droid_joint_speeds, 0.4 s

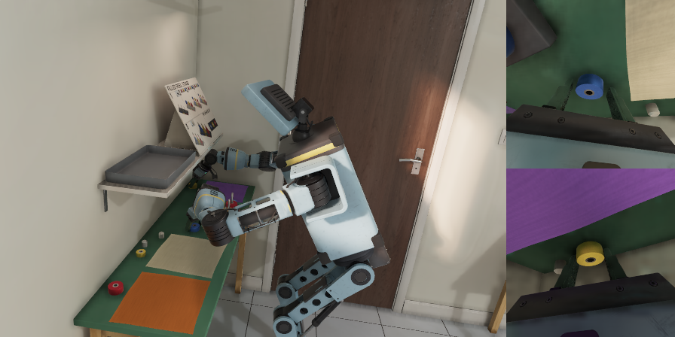R joints 78 44 -41 64 49 -62 16, 685 -479 21, 50 -7 -87, 14 99 0, 46. L joints 93 19 -83 95 49 -71 42, 541 -8 20, 34 -25 -91, 58 81 -1, 63. Torso joints 369. Base. Camera 162 1384 804, 10 -94 -33, -99 -13 9

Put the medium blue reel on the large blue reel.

[0.00, 0.00, 0.00, 0.00, 0.00, 0.00, 0.00, 0.63, 0.01, -0.01, -0.01, -0.01, 0.00, -0.02, 0.00, 0.46, 0.000, 0.000, 0.000, 0.000]
